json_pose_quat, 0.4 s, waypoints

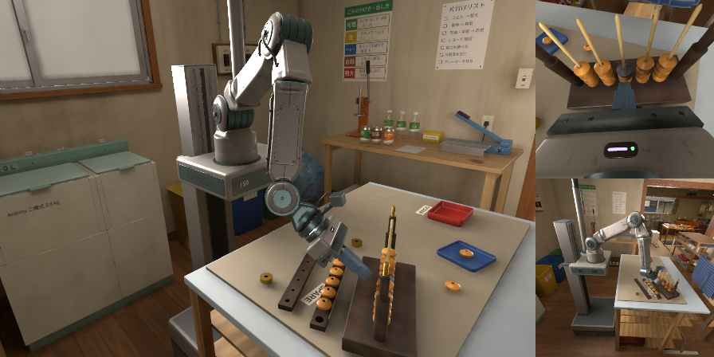R 634 -150 84, 71 30 -64, 39 -92 0, 0. Base. Camera 901 -669 489, -68 66 -33, 70 71 -4
{"arm": {"position": [0.634, -0.150, 0.084], "rotation": [0.085, -0.887, -0.177, -0.418], "gripper": 0.000}, "base": [0.000, 0.000, 0.000]}

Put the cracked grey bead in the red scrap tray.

{"arm": {"position": [0.637, -0.148, 0.079], "rotation": [0.085, -0.887, -0.177, -0.419]}}
